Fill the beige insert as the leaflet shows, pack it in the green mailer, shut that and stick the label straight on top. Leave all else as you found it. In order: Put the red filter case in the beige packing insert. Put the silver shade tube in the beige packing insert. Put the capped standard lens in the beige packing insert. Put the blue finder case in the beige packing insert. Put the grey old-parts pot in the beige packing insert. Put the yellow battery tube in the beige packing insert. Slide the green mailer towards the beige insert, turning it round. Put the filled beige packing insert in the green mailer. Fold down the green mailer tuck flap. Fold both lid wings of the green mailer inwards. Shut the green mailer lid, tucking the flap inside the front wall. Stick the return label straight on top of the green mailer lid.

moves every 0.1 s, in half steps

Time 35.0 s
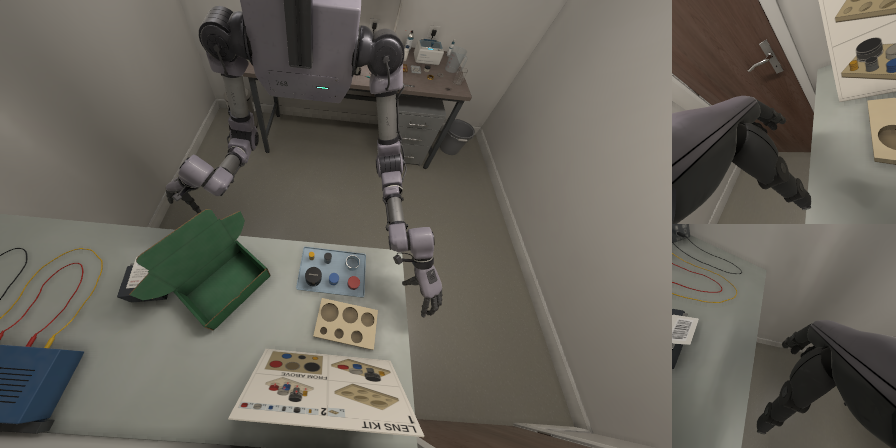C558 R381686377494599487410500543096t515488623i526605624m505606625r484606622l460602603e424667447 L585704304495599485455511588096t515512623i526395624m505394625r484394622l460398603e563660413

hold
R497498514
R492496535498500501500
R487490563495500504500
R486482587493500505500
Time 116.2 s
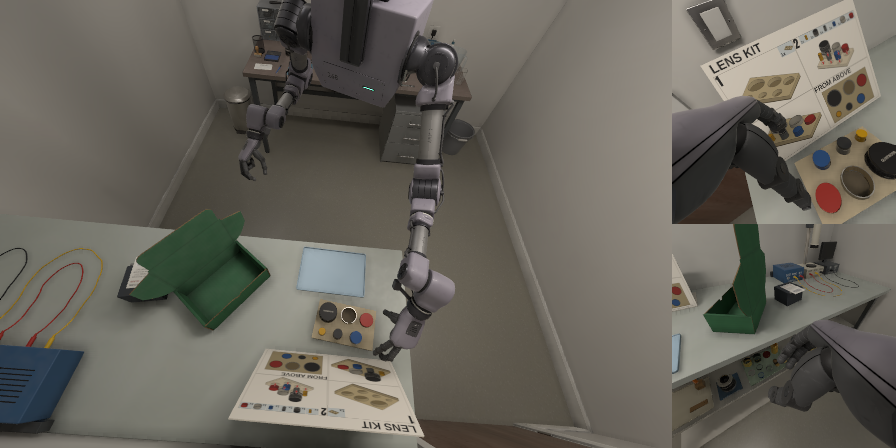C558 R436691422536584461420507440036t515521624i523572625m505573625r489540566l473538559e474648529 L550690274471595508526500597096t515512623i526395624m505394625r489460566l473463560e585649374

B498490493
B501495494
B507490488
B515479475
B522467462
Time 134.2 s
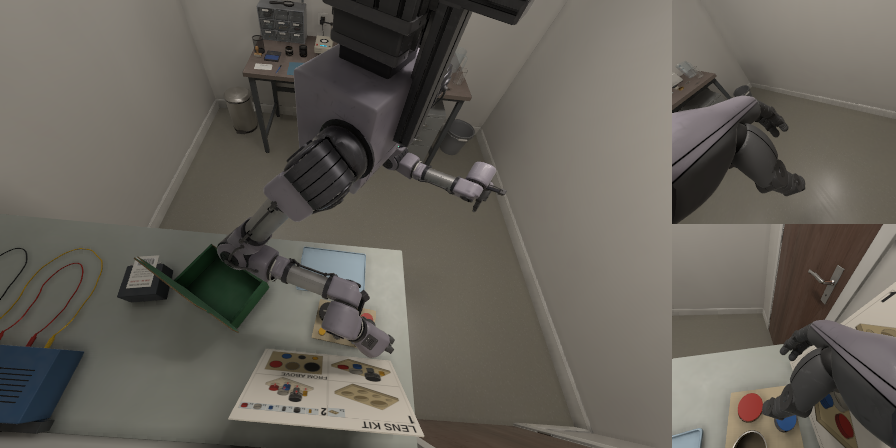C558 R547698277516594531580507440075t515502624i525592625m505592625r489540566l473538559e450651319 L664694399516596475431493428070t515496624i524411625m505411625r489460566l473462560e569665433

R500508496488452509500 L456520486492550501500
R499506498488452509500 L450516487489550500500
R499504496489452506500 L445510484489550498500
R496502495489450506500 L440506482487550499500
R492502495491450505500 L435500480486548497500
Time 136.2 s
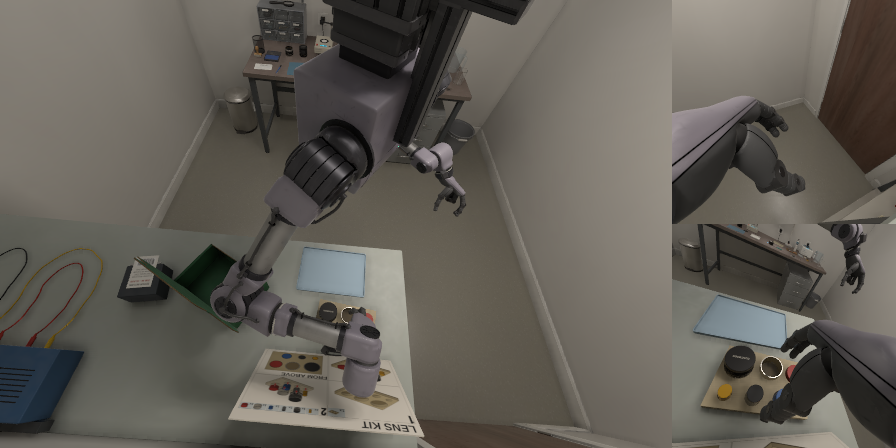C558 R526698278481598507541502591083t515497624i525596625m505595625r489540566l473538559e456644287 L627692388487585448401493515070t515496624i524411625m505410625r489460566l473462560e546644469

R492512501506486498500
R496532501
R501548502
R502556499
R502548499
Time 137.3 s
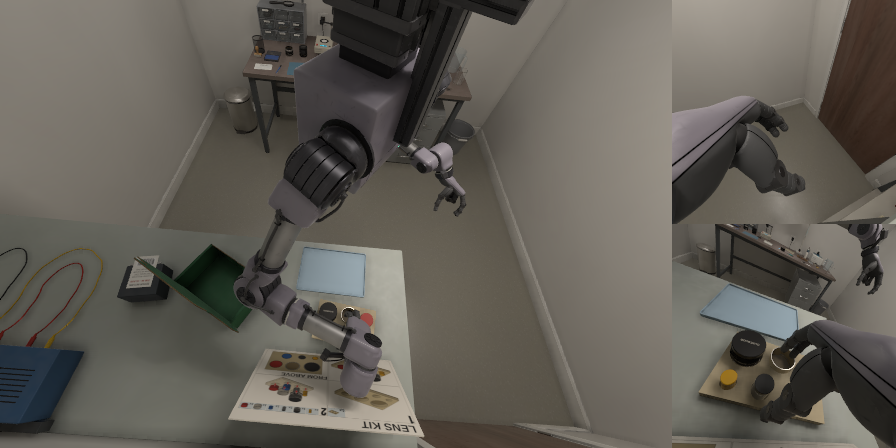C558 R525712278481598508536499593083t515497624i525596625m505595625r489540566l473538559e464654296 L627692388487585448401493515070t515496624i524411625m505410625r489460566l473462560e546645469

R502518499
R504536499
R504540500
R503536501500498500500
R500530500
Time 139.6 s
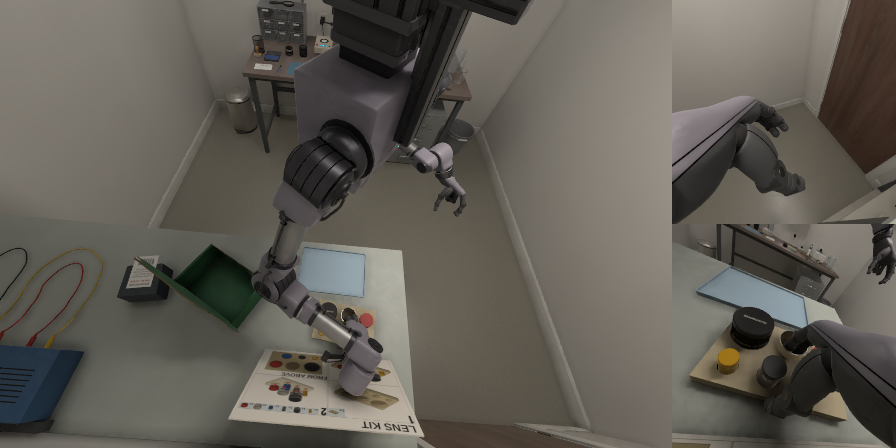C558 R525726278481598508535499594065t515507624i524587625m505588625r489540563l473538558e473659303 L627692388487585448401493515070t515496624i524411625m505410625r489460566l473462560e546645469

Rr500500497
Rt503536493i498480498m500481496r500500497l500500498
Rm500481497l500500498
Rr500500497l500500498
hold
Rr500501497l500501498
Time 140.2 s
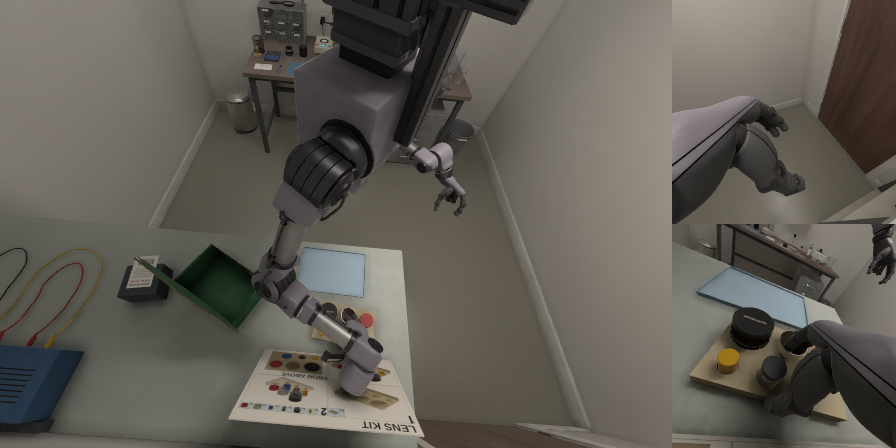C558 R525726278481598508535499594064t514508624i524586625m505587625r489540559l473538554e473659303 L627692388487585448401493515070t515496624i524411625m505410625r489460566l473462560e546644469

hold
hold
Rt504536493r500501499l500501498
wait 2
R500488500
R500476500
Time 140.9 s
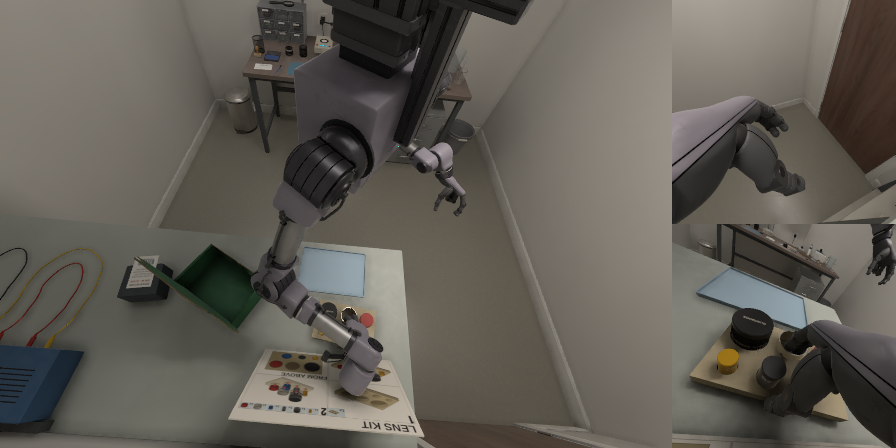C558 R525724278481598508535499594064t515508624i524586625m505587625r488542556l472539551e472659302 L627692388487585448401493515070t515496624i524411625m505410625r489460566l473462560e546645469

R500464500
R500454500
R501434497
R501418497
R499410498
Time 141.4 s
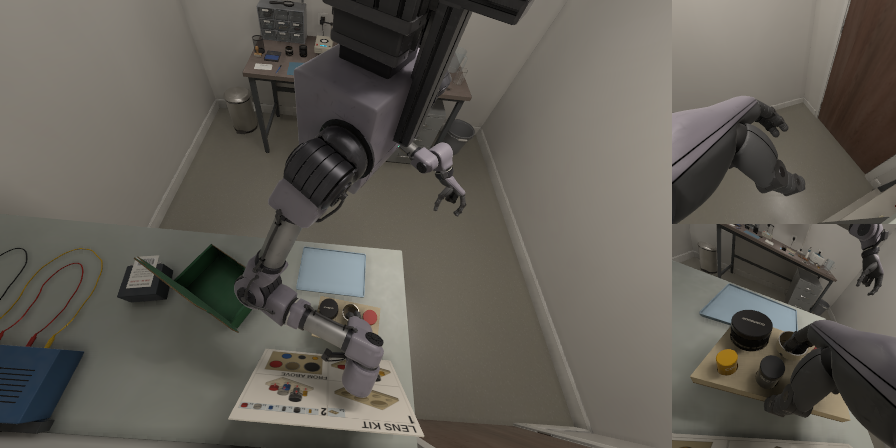C558 R525708278482598507535500594064t515508624i524586625m505587625r488542556l472539551e465654296 L627692388487585448401493515070t515496624i524411625m505410625r489460566l473462560e546644469

R498412501
R500428500
R500446500
R501472502
R500488500
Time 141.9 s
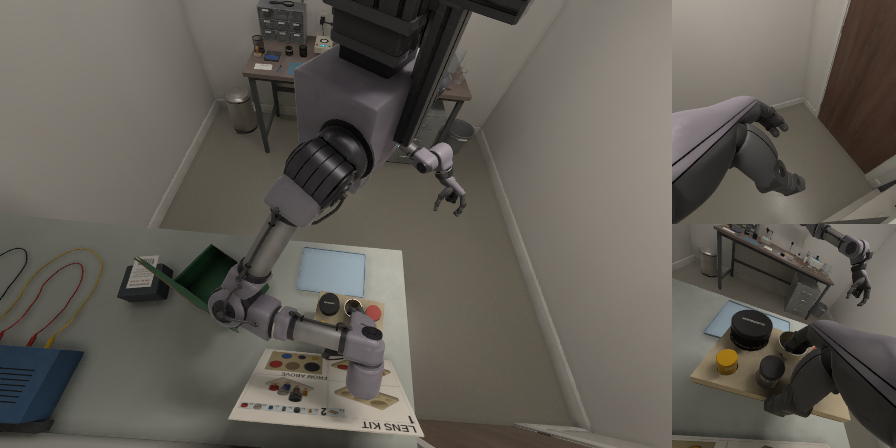C558 R525694278482598507535500594064t515508624i524586625m505586625r488542556l472539551e456643284 L627692388487585448401493515070t515496624i524411625m505410625r489460566l473462560e546644469

hold
hold
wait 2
B500504495
B501515483
R501500502 B503527471
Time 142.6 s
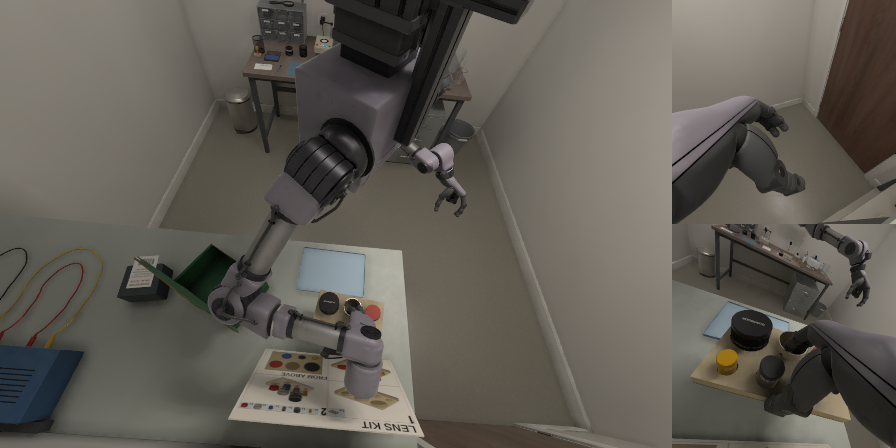C558 R524694279482598508537500593064t515508624i524586625m505586625r488542556l472539551e456643287 L628692387486584448402493517070t515496624i524411625m505410625r489460566l473462560e549645470

B503530469
B502520480
B498508489
B491502488
B481503477
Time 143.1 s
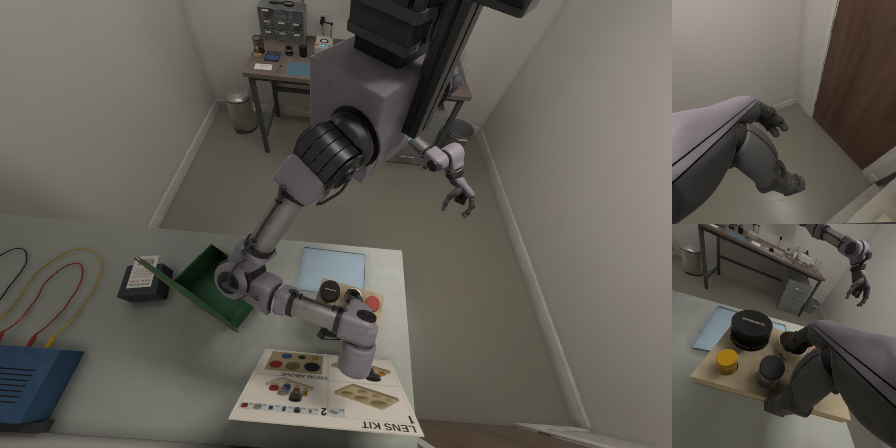C558 R523694287483598509544500590064t515508624i524586625m505586625r488542556l472539551e455643301 L634692387482585450403493524070t515496624i524411625m505410625r489460566l473462560e561644476

B471507465
B463510453
B455513443
B449516435
B445518429
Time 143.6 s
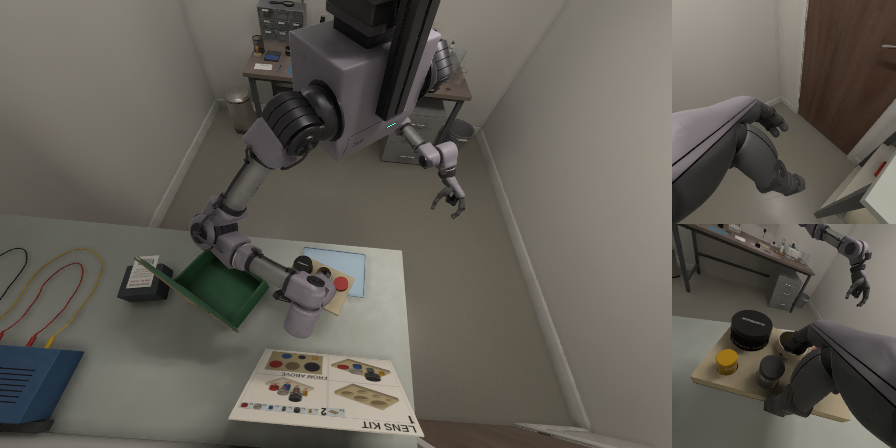C558 R494694309485598512559499581064t515508624i524586625m505586625r488542556l472539551e430643335 L622692387473585454409493541070t515496624i524411625m505410625r489460566l473462560e566645488

B442519425
B439520421
B439520421
B440520422
B442520424
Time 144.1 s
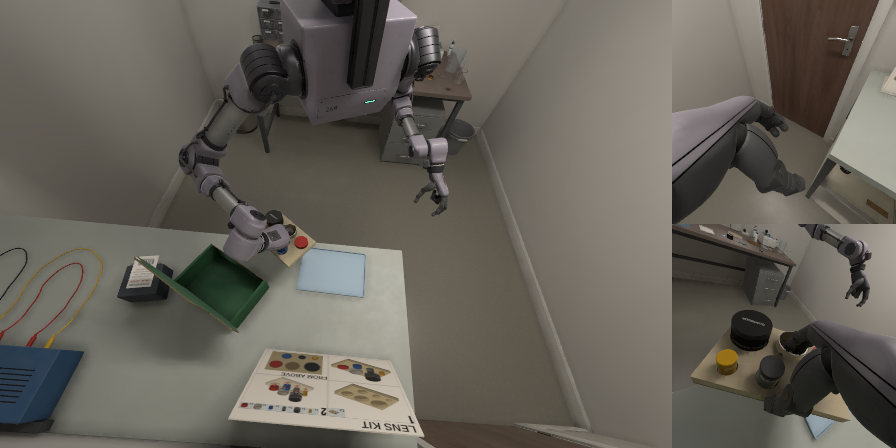C558 R460695353489598516580499560064t515508624i524586625m505586625r488542556l472539551e405642396 L605692392461585464424493565070t515496624i524411625m505410625r489460566l473462560e580645504

B446518430
B451515437
B458512447
B466510456
B475507467
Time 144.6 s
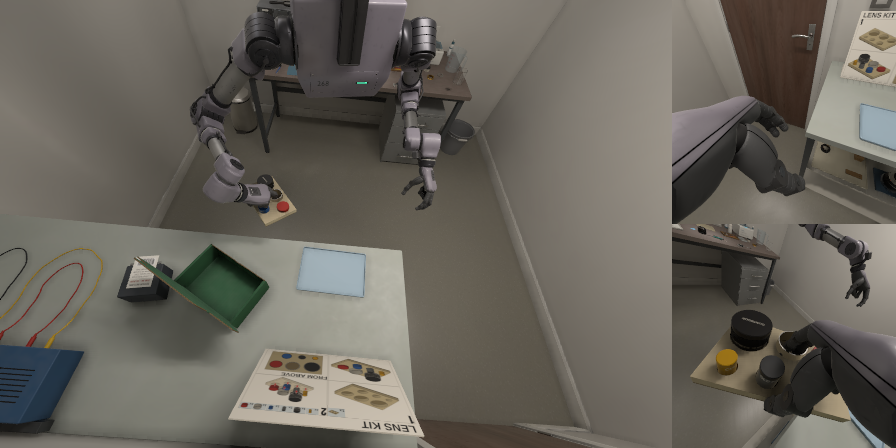C558 R443695394493598518591499541064t515508624i524586625m505586625r488542556l472539551e399642446 L592692399454585473441493580070t515496624i524411625m505410625r489460566l473462560e593645514

B483505478
hold
hold
hold
hold
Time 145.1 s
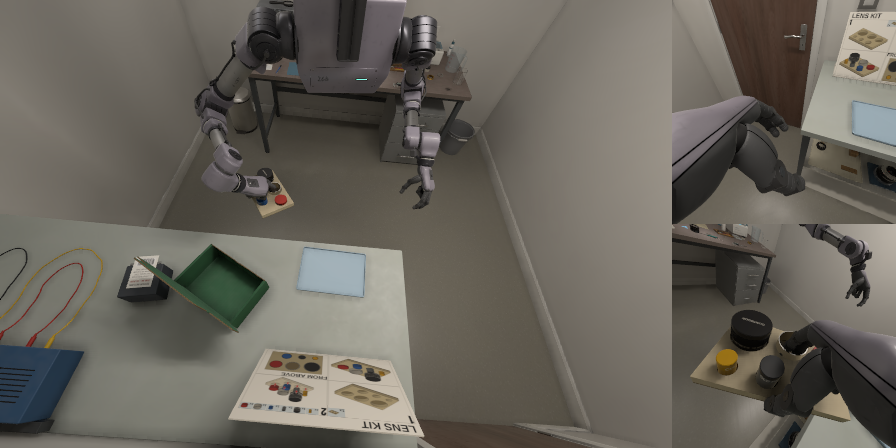C558 R441695400493598518592499538064t515508624i524586625m505586625r488542556l472539551e399643455 L591692400453585475444493582070t515496624i524411625m505410625r489460566l473462560e595645515

hold
R499498498502500499500
hold
R500498500
hold
hold
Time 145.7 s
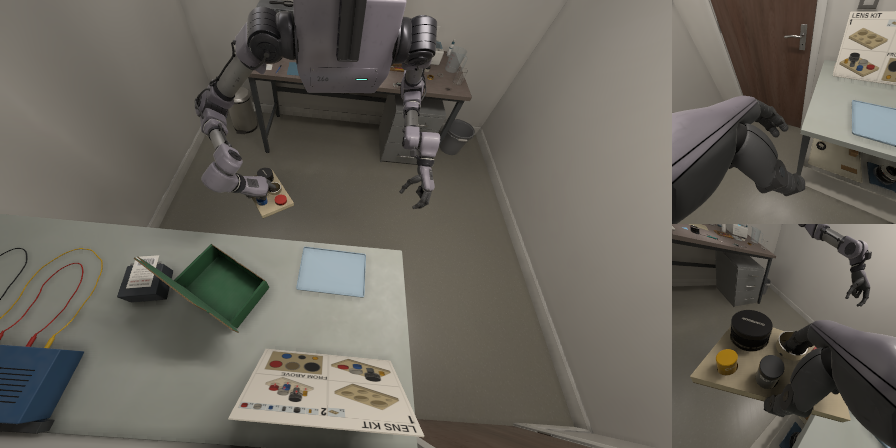C558 R441695400493598519592499538064t515508624i524586625m505586625r488542556l472539551e399643455 L591692400453585475444493582070t515496624i524411625m505410625r489460566l473462560e595644515

hold
R497498493502514499500
R497498486502530499500
R494496483500538500500
R494498483500538500500
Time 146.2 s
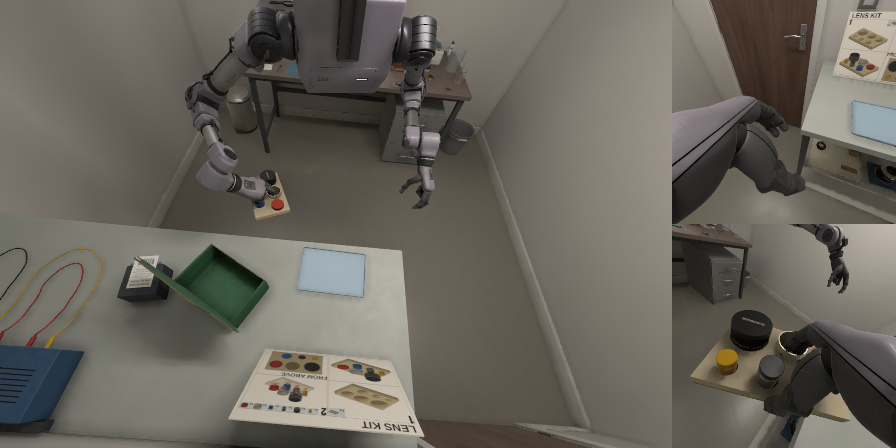C558 R440695397497598520598499518064t515508624i524586625m505586625r488542556l472539551e393637455 L591692400453585475444493582070t515496624i524411625m505410625r489460566l473462560e595644515

R494498483502538499500
R496498482501538497500
R496498482499538498500
R496498482500538500500
R496498482500538500500
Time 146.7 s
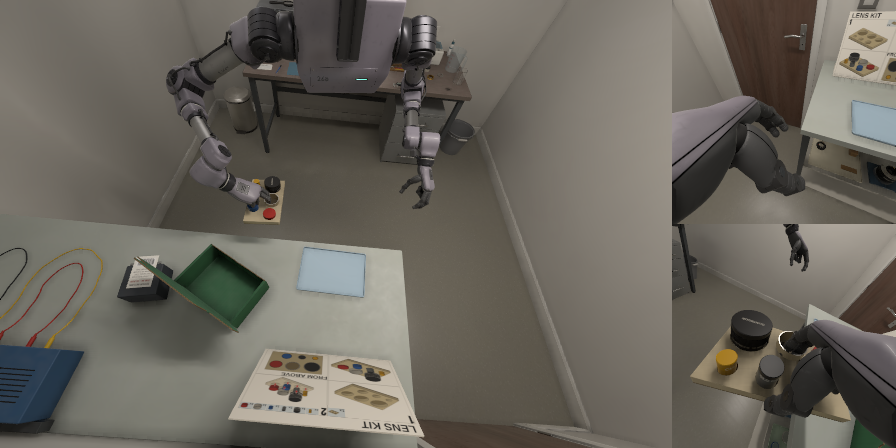C558 R439695393504598520599499483064t515508624i524586625m505586625r488542556l472539551e384624456 L591692400453585475444493582070t515496624i524411625m505410625r489460566l473462560e595644515

R496498482499538498500
R496498482499538498500
R496498482501538497500
R496498482501538497500
R496498482500538500500
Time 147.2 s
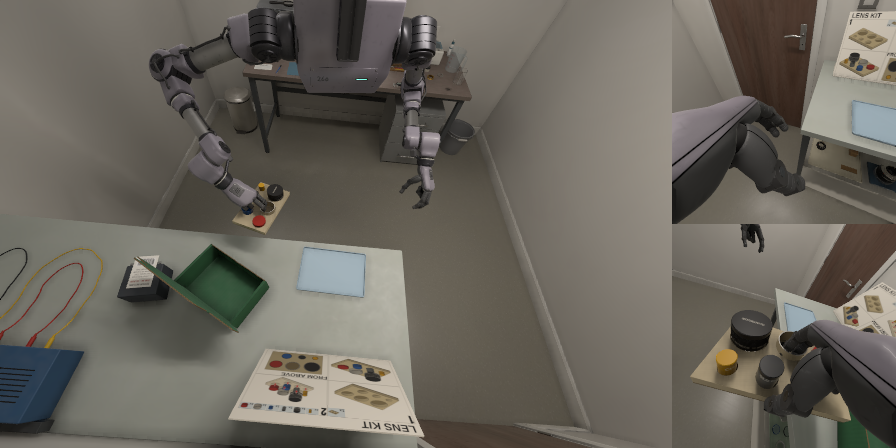C558 R438695388512598517586499450064t515508624i524586625m505586625r488542556l472539551e379612455 L591692400453585475444493582070t515496624i524411625m505410625r489460566l473462560e595644515

R496498484500538500500
R496498484499538498500
R496498482499540498500
R497498482499540498500
R498500484499538498500
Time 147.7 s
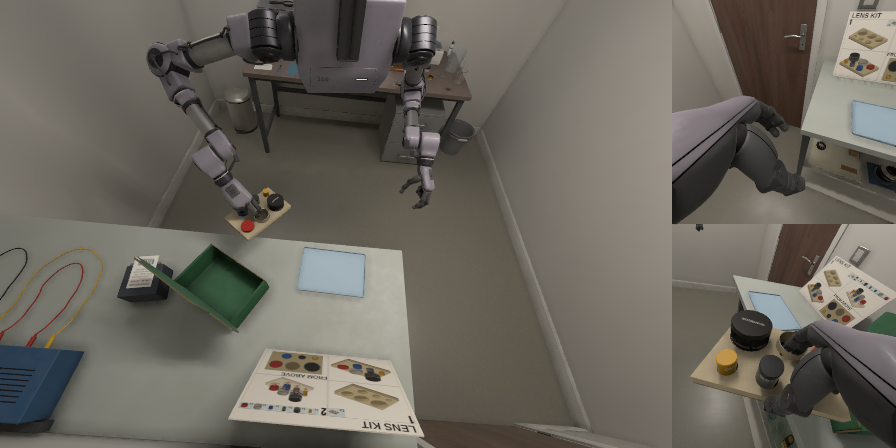C558 R437695384517598512563499423064t515508624i524586625m505586625r488542556l472539551e378608458 L591692400453585475444493582070t515496624i524411625m505410625r489460566l473462560e595644515

R496498484499538498500
R496498484501538497500
R496500484499538498500
R497500482499538498500
R498498484499538498500
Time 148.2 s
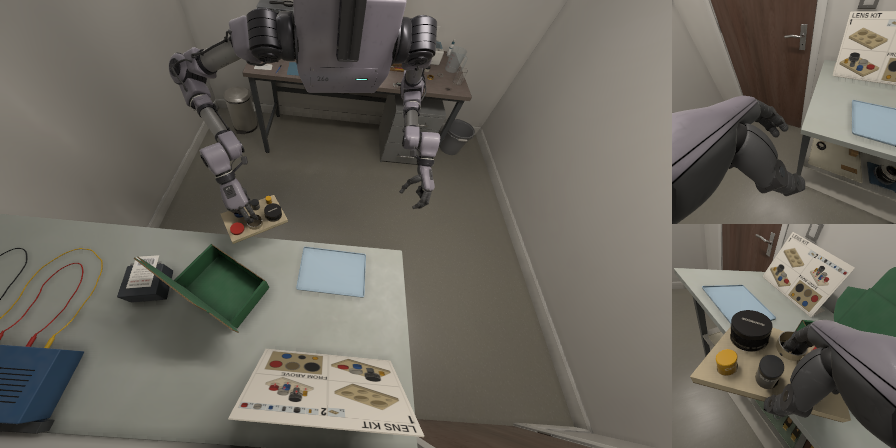C558 R436695379521598506533498406064t515508624i524586625m505586625r488542556l472539551e384620469 L591692400453585475444493582070t515496624i524411625m505410625r489460566l473462560e595645515

R497498482499538498500
R496500484499538498500
R498498484499538498500
R498498484497540499500
R497498482497538499500
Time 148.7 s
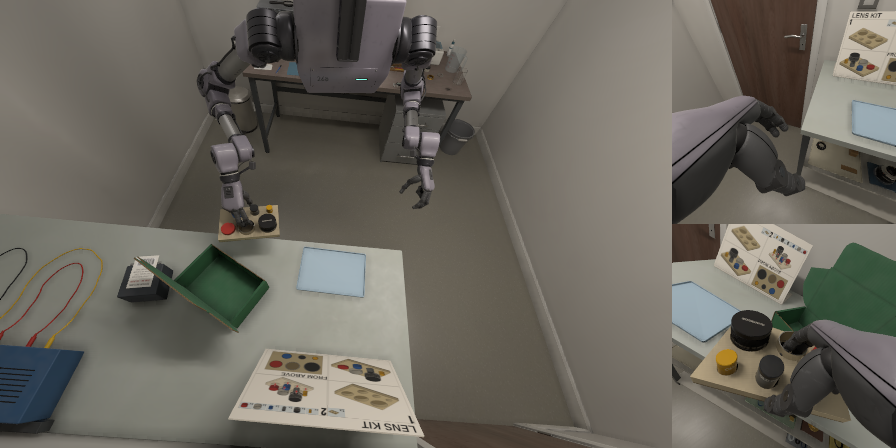C558 R435695375523597497498498400064t515508624i524586625m505586625r488542556l472539551e398635477 L591692400453585475444493582070t515496624i524411625m505410625r489460566l473462560e595645515

R498498484499538498500
R496498484499538498500
R498498484499536498500
R498498484497536499500
R497498482497538499500
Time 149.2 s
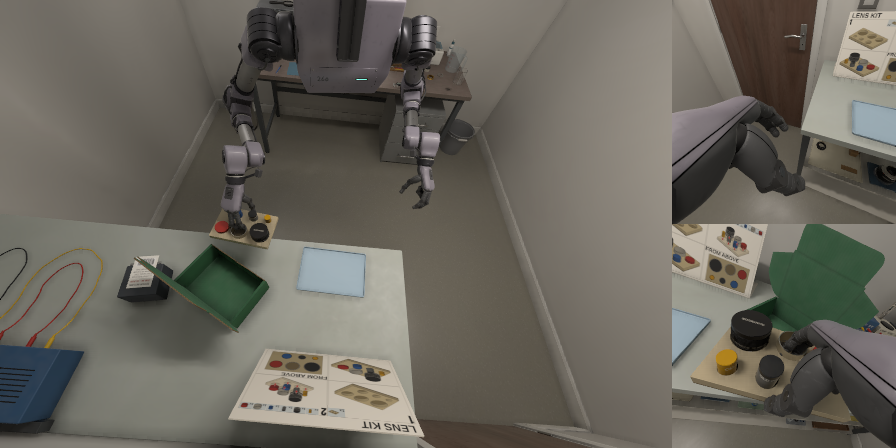C558 R434695370522597489464498407064t515508624i524586625m505586625r488542556l472539551e416650479 L591692400453585475444493582070t515496624i524411625m505410625r489460566l473462560e595645515

R498500484499538498500
R498498484499538498500
R498496484497536499500
R499498485497534499500
R499498492500520500500
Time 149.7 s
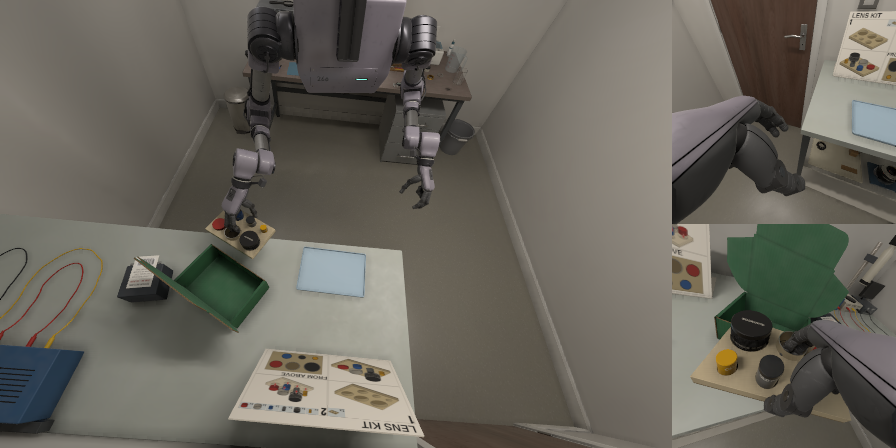C558 R434695366519597482436499423064t515508624i524586625m505586625r488542556l472539551e434660475 L591692400453585475444493582070t515496624i524411625m505410625r489460566l473462560e595645515

hold
R497496499498500501500
hold
R500498500
R500498500498500501500
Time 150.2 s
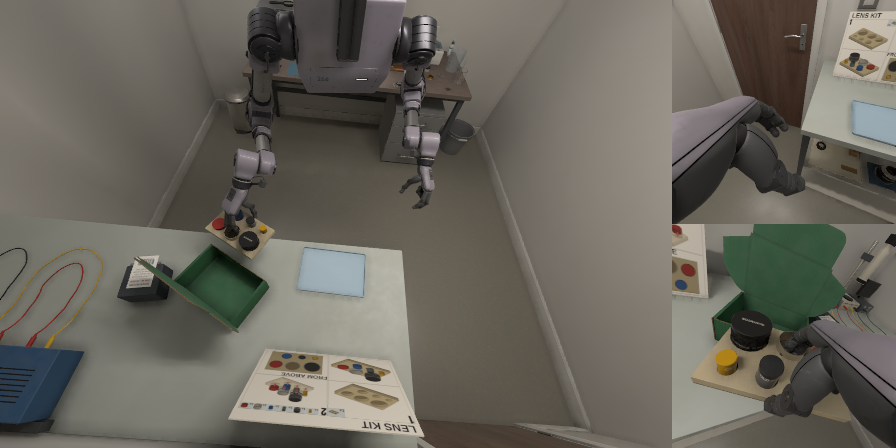C558 R434695366519597482435498424064t515508624i524586625m505586625r488542556l472539551e436660475 L591692400453585475444493582070t515496624i524411625m505410625r489460566l473462560e595645515

hold
hold
R495500474
R489502449
R484504423
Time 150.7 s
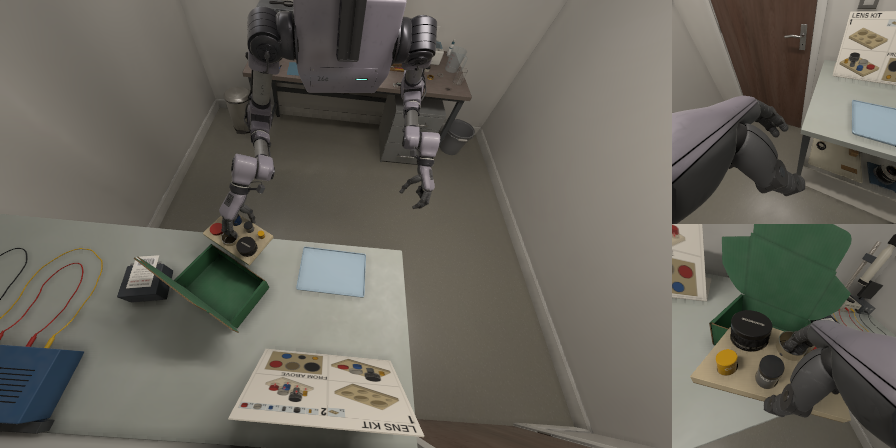C558 R432695359518597482435498424064t515508624i524586625m505586625r488542556l472539551e436662470 L591692400453585475444493582070t515496624i524411625m505410625r489460566l473462560e595644515

R482506413499500498500
R482506406
R481506405500500500500
R479506405
R476506407
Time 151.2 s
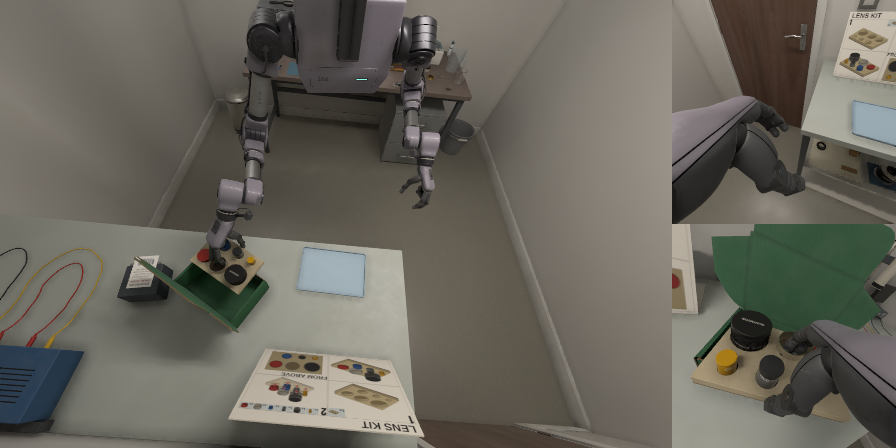C558 R427698334520597483435500424064t515508624i524586625m505586625r488542556l472539551e435664445 L591692400453585475444493582070t515496624i524411625m505410625r489460566l473462560e595645515

R468506414
R466510425497500499500
R472530449
R485554476498500501500
R495572493
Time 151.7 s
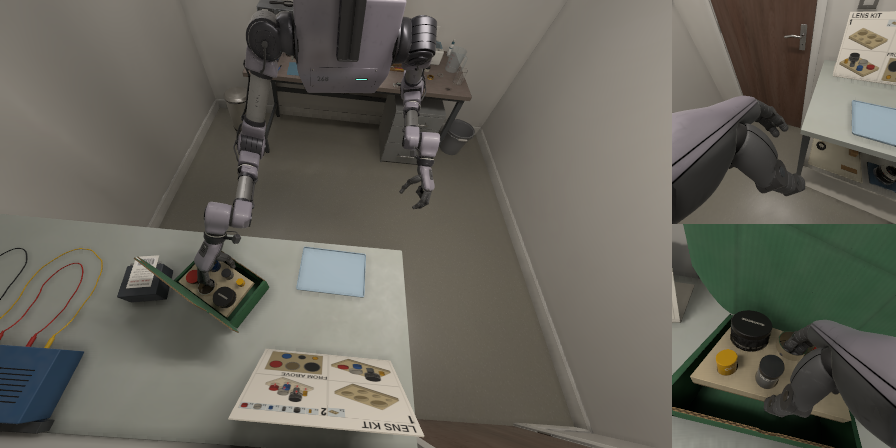C558 R420707320520597483436500423064t515508624i524586625m505586625r488542556l472539551e435661429 L591692400453585475444493582070t515496624i524411625m505410625r489460566l473462560e595645515

R499572498
R499566498
R500556500
R500540500
R498526501
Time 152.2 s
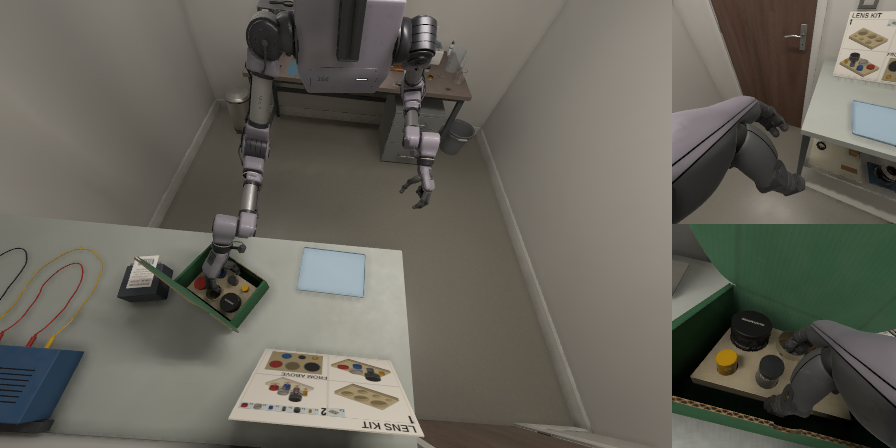C558 R420722320520597483436500424064t515508624i524586625m505586625r488542556l472539551e440662427 L591692400453585475444493582070t515496624i524411625m505410625r489460566l473462560e595645515

R498516501
R500516500
hold
R500502500
hold
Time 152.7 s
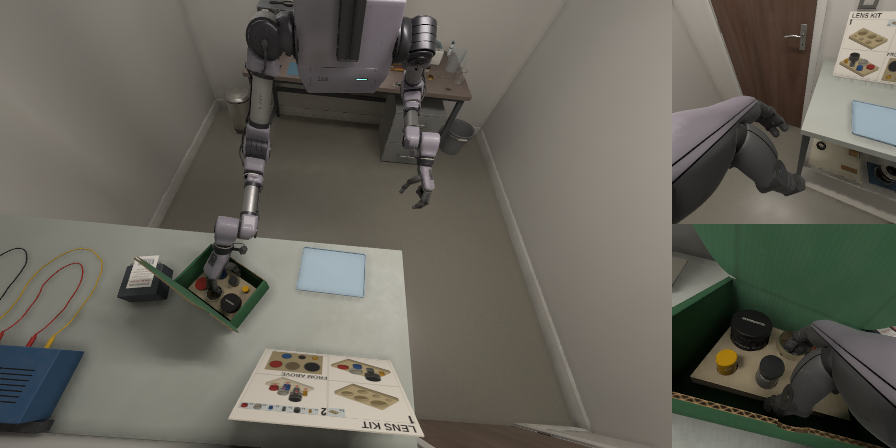C558 R420725320519597482435499424064t515507624i524586625m505586625r488542556l472539551e440662426 L591692400453585475444493582070t515496624i524411625m505410625r489460566l473462560e595644515

hold
R500502500t503528496i499486499m499486497r500501500l500501500
Rt501510500i500495500m500495500
Rt500499500i500501500m500501500r500499500l500499500
Rr500499500l500499500
Ri500501500m500501500
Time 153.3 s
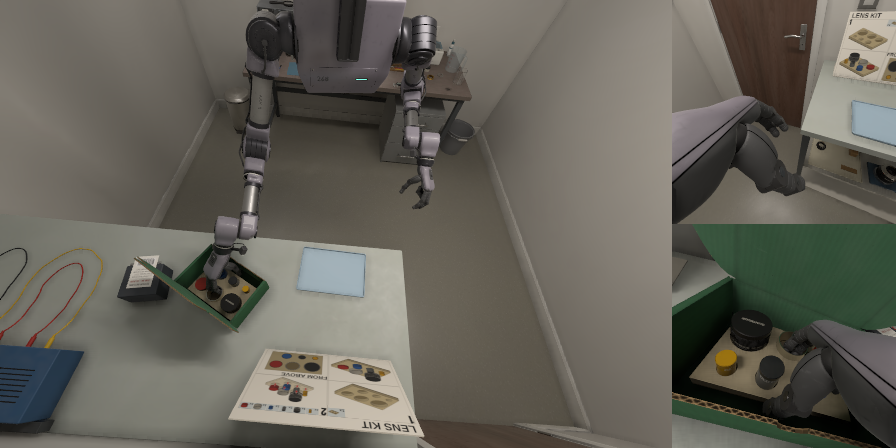C558 R420725320519597482435499424068t515504624i524587625m505588625r488542556l472539551e440662426 L591692400453585475444493582070t515496624i524411625m505410625r489460566l473462560e595644515

R501502502502500499500t500501500i500501500m500501500
Rt500498500i500503500m500503500
Rt500494500i501506500m500507500r500500503l500499502
R500502500t500495500r500499504l500499505
Rt500498500i500502500m500502500r500499509l500498505
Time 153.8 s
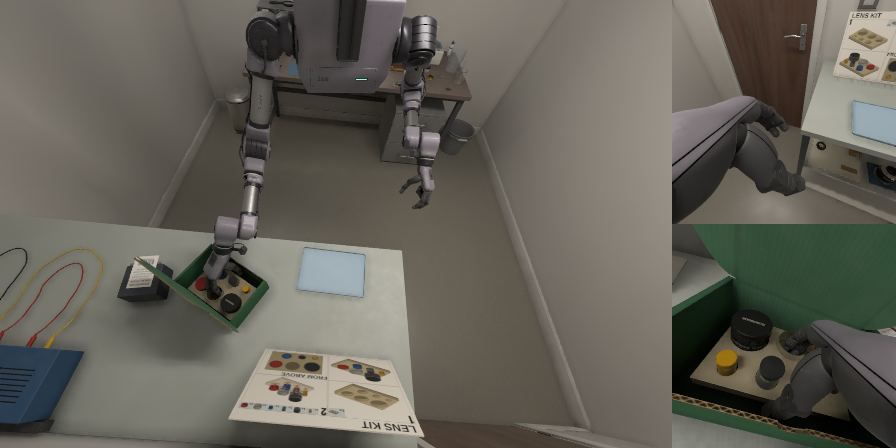C558 R420725320519597483435499424080t515500624i525594625m505595625r488541559l473538554e440661426 L591692400453585475444493582070t515496624i524411625m505410625r489460566l473462560e595644515

Rt500502500i500499500m500498500r500499509l500499505
Ri500498500m500497500l500500504
R501500502r500500507
R501486502r500501505
R500466500
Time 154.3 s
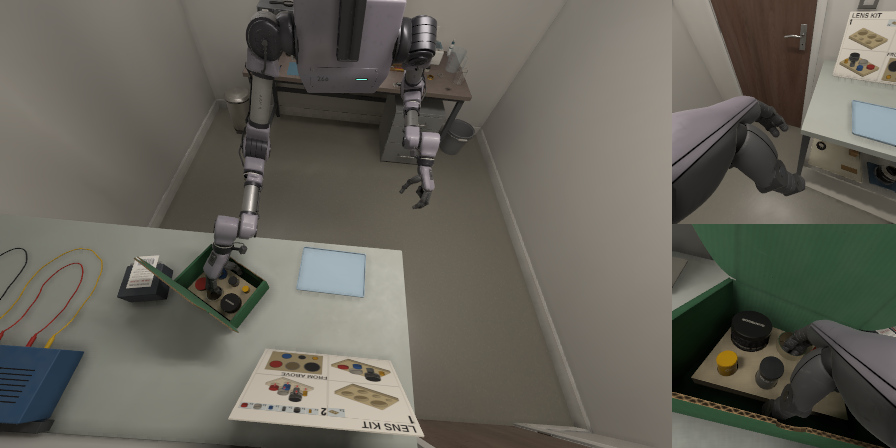C558 R420723320519597483435500424075t515502624i525592625m505592625r489540570l473538559e440662426 L591692400453585475444493582070t515496624i524411625m505410625r489460566l473462560e595645515

R499448498r500500498
R500436500r500499496
R500420500
R498410501
R499408509
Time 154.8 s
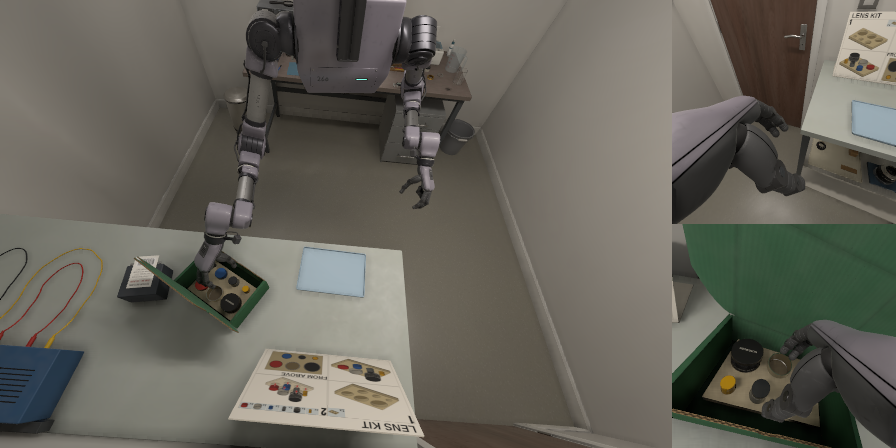C558 R420703320519597483435499424075t515502624i525592625m505592625r489540567l473538559e436661429 L591692400453585475444493582070t515496624i524411625m505410625r489460566l473462560e595644515

R500410522
R502420540
R503436552
R502454551
R500466539
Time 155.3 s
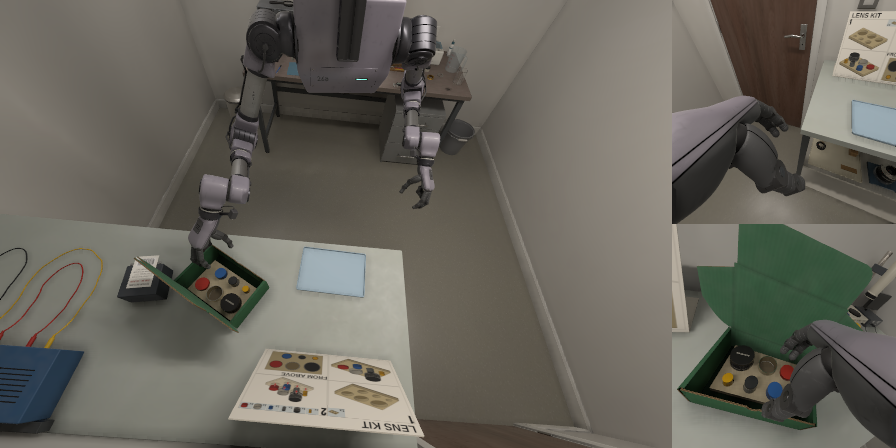C558 R421685331519597483435499424075t515502624i525592625m505592625r489540566l473538559e427660438 L591692400453585475444493582070t515496624i524411625m505410625r489460566l473462560e595644515

R499482520
hold
hold
R500500500
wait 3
B501498495
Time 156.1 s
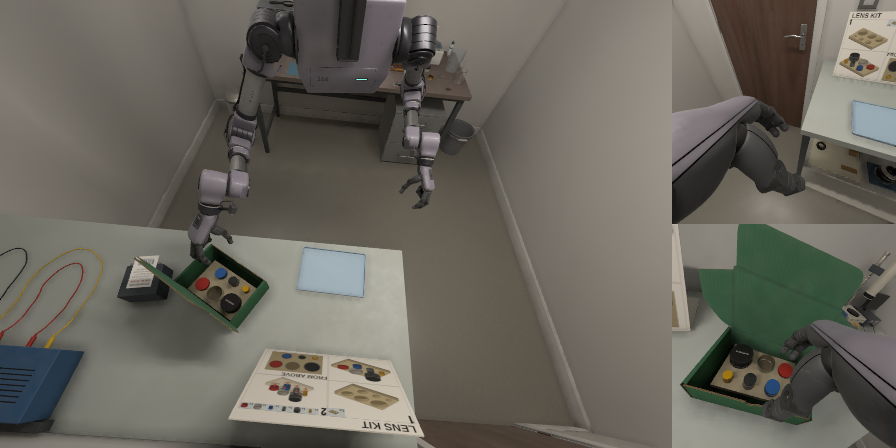C558 R420684333520597483435500424075t515502624i525592625m505592625r489540566l473538559e424659440 L591692400453585475444493582070t515496624i524411625m505410625r489460566l473462560e595644515

B505494482
B511488465
B516483449
B519479438
B519478437
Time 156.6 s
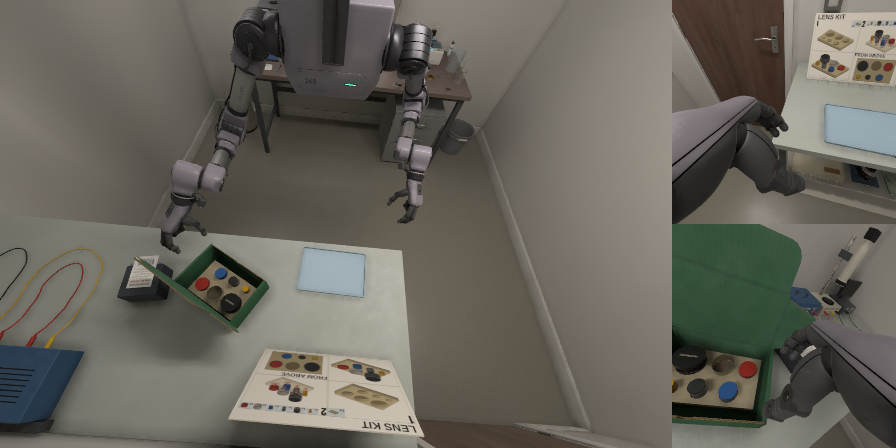C558 R392684342517597480424500435075t515502624i525592625m505592625r489540566l473538559e415659446 L571692381450585483458493591070t515496624i524411625m505410625r489460566l473462560e595645496

B517479442
B514483452
B509489468
B505496486
B508499491
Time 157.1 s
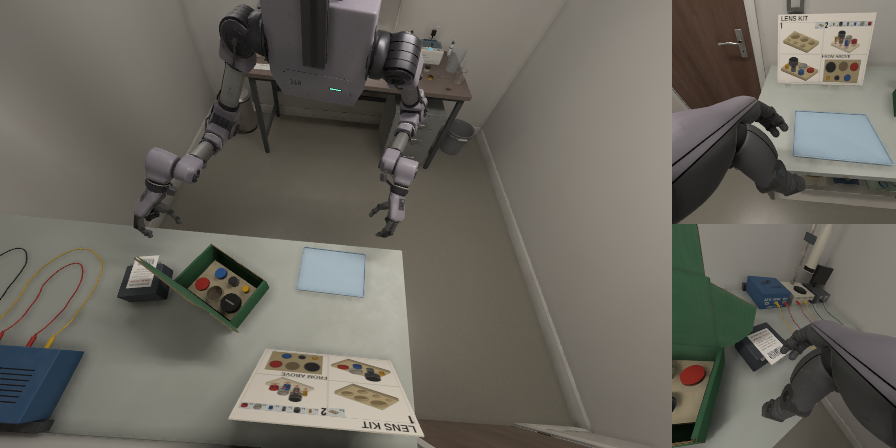C558 R372684353514597478416500445075t515502624i525592625m505592625r489540566l473538559e406659454 L554692368448585489470493595070t515496624i524411625m505410625r489460566l473462560e591645477

B519498483
B534494468
B547491456
B555489447
B560487442
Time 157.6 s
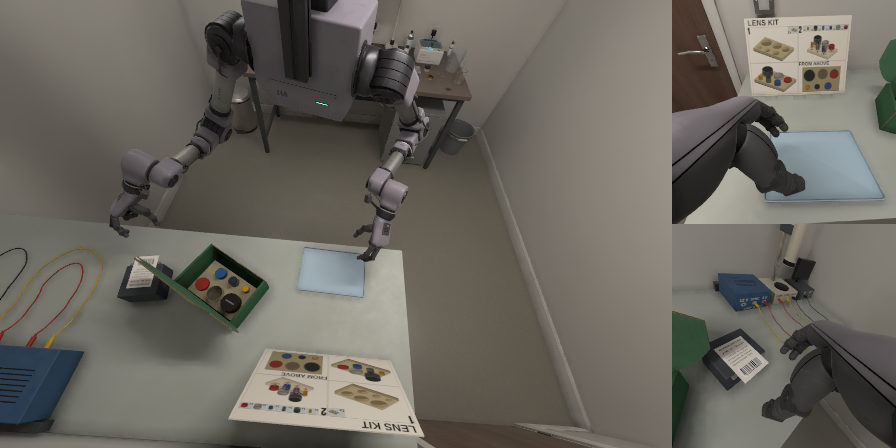C558 R351684352511597476409500458075t515502624i525592625m505592625r489540566l473538559e400659448 L533692341447585497484493598070t515496624i524411625m505410625r489460566l473462560e587645448

B563486440
B560487443
B554489447
B546491455
B535493466
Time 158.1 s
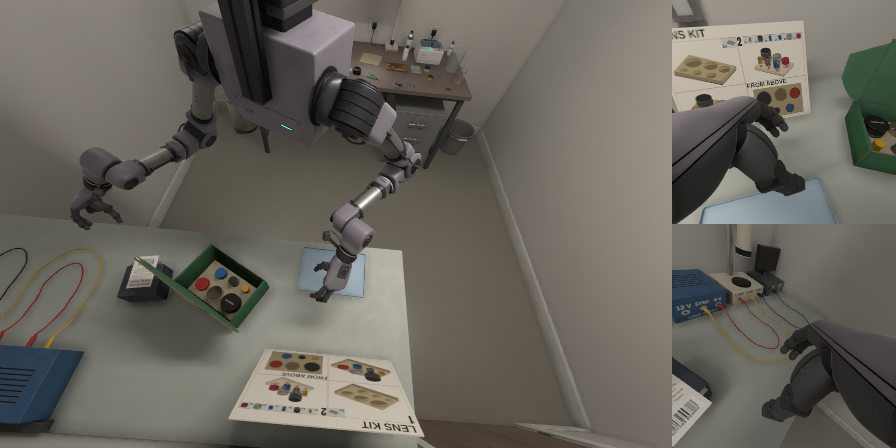C558 R321684355506597475403500476075t515502624i525592625m505592625r489540566l473538559e387659440 L498692309447585507503493600070t515496624i524411625m505410625r489460566l473462560e571645402

R503502501 B523496478
hold
hold
hold
hold
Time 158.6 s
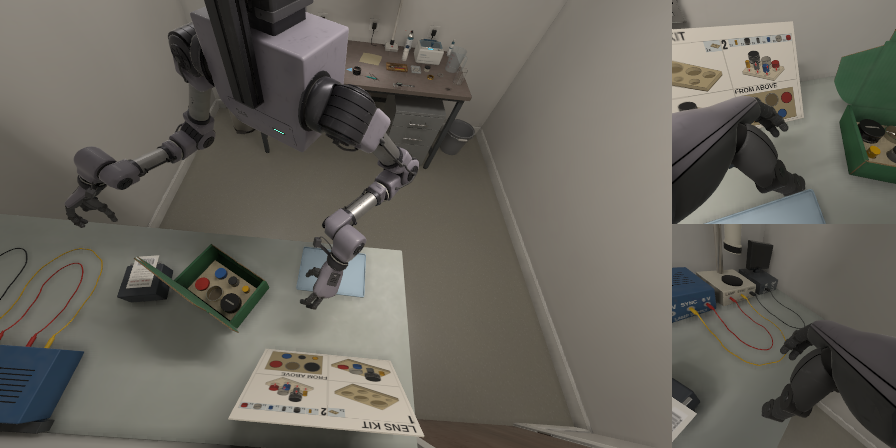C558 R317684356505597475402500479075t515502624i525592625m505592625r489540566l473538559e385659439 L493692306447585509506493600070t515496624i524411625m505410625r489460566l473462560e567644394

hold
hold
Li500499500
Lt516493501i501490499m500496501r500500501
Lt544468494i503472492m500483501r500500518l500501506
Lt555442478i504459482m500460494r499477546l499493528
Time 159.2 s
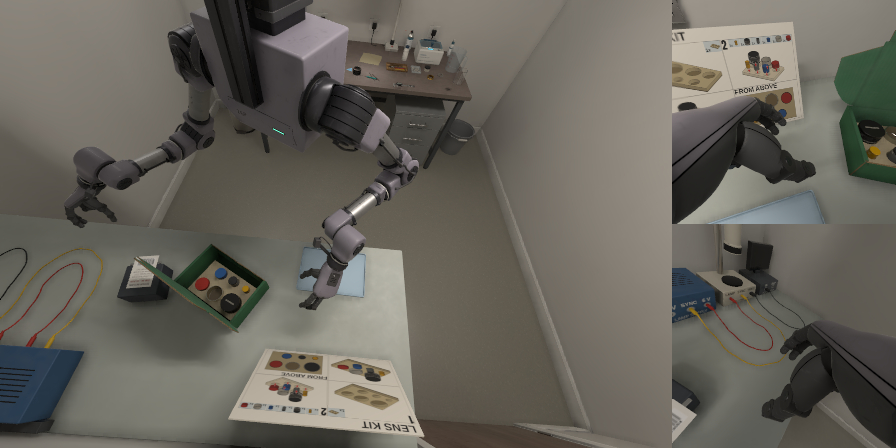C558 R317684356505597475402500479075t515502624i525592625m505592625r489540566l473538559e385659439 L493692306447585509506493600069t545480624i526393622m505400627r489461577l473463563e567644394

Lt538425460i504460477m500451484r494426548l492456543
Lt498428456i503477484m500461482r491399514l484420522
Lt485455470i501490492m500480486r492419486l485428501
Li501494493m500490491l491460485
Lt494495497m500492492r499489489
